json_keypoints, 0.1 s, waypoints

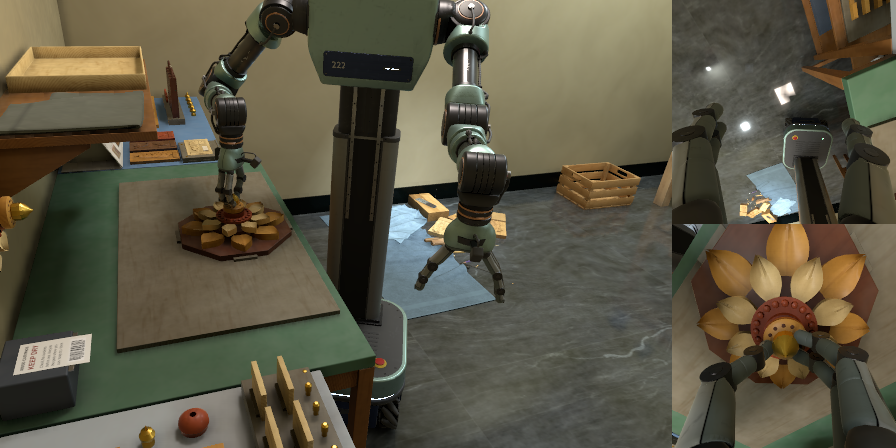R 277 -323 113, 0 -1 -100, 98 -22 0, 19, tips 0 -19 146, 12 19 146, -12 16 146. L 655 236 161, 0 0 -100, 0 -100 0, 126, tips 0 75 145, 12 -74 147, -12 -74 147. Base. Camera 1506 77 720, -88 -9 -47, -13 99 5
{"right": {"points": [276.5, -321.8, 233.2, 257.4, -319.0, 113.2, 295.7, -327.5, 113.3], "thumb": [0.0, -18.8, 145.5], "index": [11.5, 18.7, 146.3], "middle": [-11.5, 16.4, 145.7]}, "left": {"points": [655.4, 235.6, 281.1, 655.2, 162.8, 160.9, 655.2, 308.9, 161.2], "thumb": [0.0, 75.1, 145.4], "index": [11.5, -74.1, 146.5], "middle": [-11.5, -74.1, 146.5]}, "base": [0.0, 0.0, 0.000]}

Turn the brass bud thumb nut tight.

{"right": {"points": [278.4, -320.8, 233.8, 268.1, -315.1, 113.8, 289.2, -327.0, 113.8], "thumb": [0.0, -0.2, 137.7], "index": [11.5, 6.5, 142.3], "middle": [-11.5, 6.4, 141.9]}, "left": {"points": [655.8, 237.0, 280.4, 655.8, 164.0, 160.3, 655.7, 310.1, 160.4]}, "base": [0.1, -0.2, 0.000]}
